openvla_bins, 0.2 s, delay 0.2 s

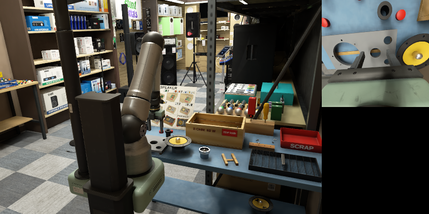R -31 131 1421, 5 94 33, 92 8 -38, 65. Base. Camera 655, -4 -95 -31

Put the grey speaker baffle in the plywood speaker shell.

118 137 129 127 128 129 150 128 128 128
